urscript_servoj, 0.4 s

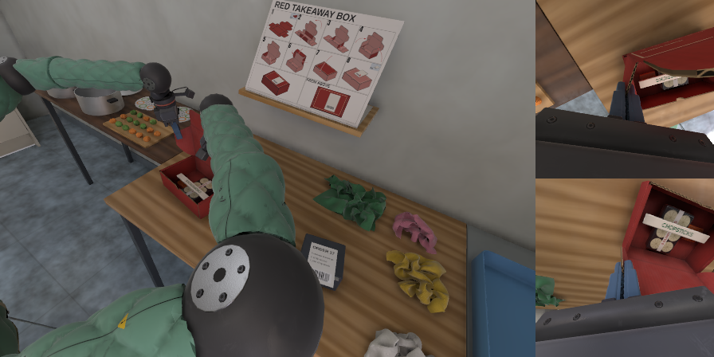R joints 127 34 -118 102 -67 72 30, 785 -105 977, 15 7 -99, -48 87 -1, 2. L joints 109 42 -93 103 100 -88 30, 788 149 976, 15 -8 -99, -51 -86 -1, 2. Torso joints 443. Base. Camera 394 -571 1475, 60 45 -66, 66 -75 8
servoj([2.2214, 0.5999, -2.0594, 1.7834, -1.1691, 1.2506, 0.5235]) # right
rq_move(250) # right
servoj([1.8982, 0.7407, -1.6286, 1.7957, 1.7379, -1.5301, 0.5268]) # left
rq_move(250) # left
set_torso([0.443])
set_base([0.000, 0.000, 0.0000])

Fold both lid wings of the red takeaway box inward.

servoj([2.3115, 0.5269, -2.1549, 1.8594, -1.2462, 1.1633, 1.1583]) # right
rq_move(255) # right
servoj([1.9403, 0.7163, -1.6768, 1.8844, 1.6281, -1.5030, 1.1577]) # left
rq_move(255) # left
set_torso([0.442])
set_base([0.000, 0.000, -0.0002])
